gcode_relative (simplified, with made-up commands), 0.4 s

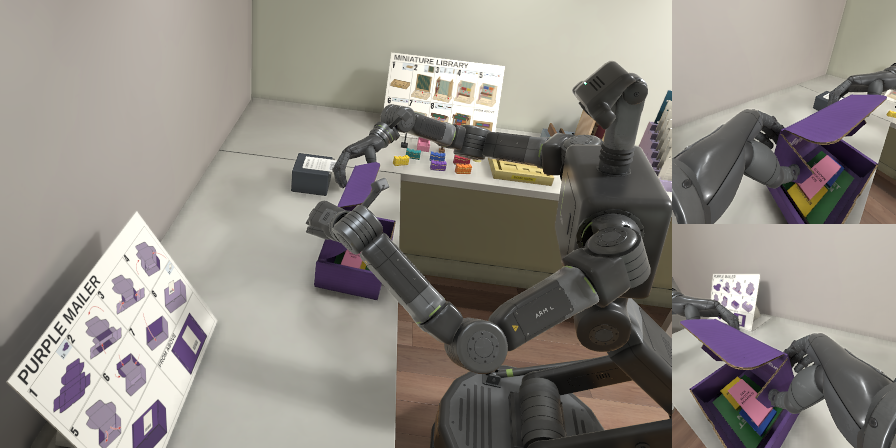R 614 -43 957, -12 67 -74, 94 32 14, 43, tips 16 18 124, 21 76 126, 4 76 126, -12 76 122, -28 78 110. L 617 156 956, -14 -66 -73, -92 35 -14, 42, tips 17 -19 125, 21 -76 125, 4 -76 126, -13 -76 122, -28 -78 109. Base. Camera 463 1190 1658, 13 -82 -56, -97 -21 9

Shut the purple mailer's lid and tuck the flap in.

T1 G91 G1 X-23.3 Y-0.3 Z-18.8 A0.1 B-9.6 C0.0 S42.0
T1 M100 (thumb) -1.0 0.5 -0.1
T1 M100 (index) -0.9 0.1 0.1
T2 G91 G1 X-22.0 Y0.7 Z-18.0 A0.0 B-9.7 C0.0 S41.4
T2 M100 (thumb) -0.9 0.7 -1.0
